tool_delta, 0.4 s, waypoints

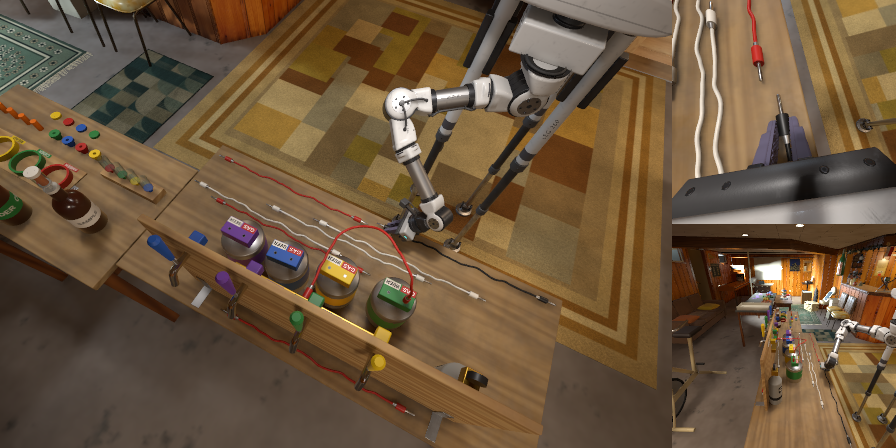R 253 1070 559, -52 81 26, 45 0 89, 16. Base. Camera 1085, 5 88 47, 100 -5 0

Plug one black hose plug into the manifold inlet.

R570440389514500482484 B500500500
